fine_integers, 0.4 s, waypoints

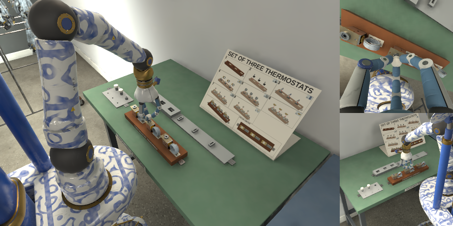R 358 185 948, 0 -2 -100, 11 -99 2, 18, tips 0 -16 146, 15 8 146, -15 8 146. Base. Camera 124 -490 1559, 34 68 -65, 89 -46 -2
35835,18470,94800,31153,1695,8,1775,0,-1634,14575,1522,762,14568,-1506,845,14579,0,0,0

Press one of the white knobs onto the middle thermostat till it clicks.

35858,18427,93290,31150,1696,1,208,0,375,13493,-1158,-671,12710,1125,-647,12706,-2,-12,0
